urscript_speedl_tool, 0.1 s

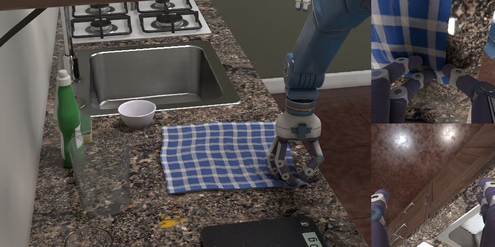R 361 527 1777, 0 100 0, -60 0 -80, 126, tips 0 -75 146, 12 74 147, -12 74 147. L 209 714 1118, -5 100 -8, 100 5 4, 19, tips 0 22 146, 12 -23 146, -12 -4 147. Camera 733, -1 46 89, 100 3 0

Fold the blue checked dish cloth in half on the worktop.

speedl(in_tool([0.000, 0.000, 0.000, 0.00, 0.00, 0.00]), a=5) # right
rq_move(0) # right
set_thumb([0.000, 0.000, 0.000]) # right
set_index([0.000, 0.000, 0.000]) # right
set_middle([0.000, 0.000, 0.000]) # right
speedl(in_tool([0.000, 0.000, 0.000, 0.00, 0.00, 0.00]), a=5) # left
rq_move(255) # left
set_thumb([0.000, -0.104, -0.064]) # left
set_index([0.000, 0.086, -0.041]) # left
set_middle([0.000, 0.082, -0.053]) # left
